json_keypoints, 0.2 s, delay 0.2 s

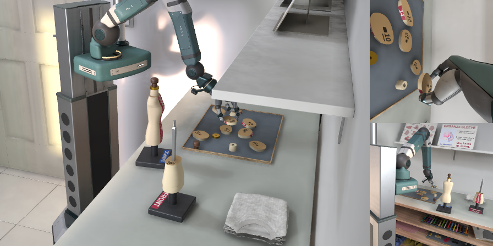R 598 177 133, 53 -31 -79, 52 85 2, 29, tips 15 16 125, 15 75 125, 6 44 66. Base. Camera 1542 -1177 861, -60 68 -42, 74 67 3
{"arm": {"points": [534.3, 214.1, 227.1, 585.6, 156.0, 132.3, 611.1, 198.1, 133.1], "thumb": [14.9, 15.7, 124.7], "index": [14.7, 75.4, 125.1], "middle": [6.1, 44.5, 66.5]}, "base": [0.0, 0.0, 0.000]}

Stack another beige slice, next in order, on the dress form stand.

{"arm": {"points": [568.2, 138.0, 275.2, 613.9, 78.3, 180.1, 636.1, 104.3, 180.6], "thumb": [15.1, 21.4, 124.3], "index": [15.2, 70.2, 124.4], "middle": [6.1, 44.5, 66.4]}}
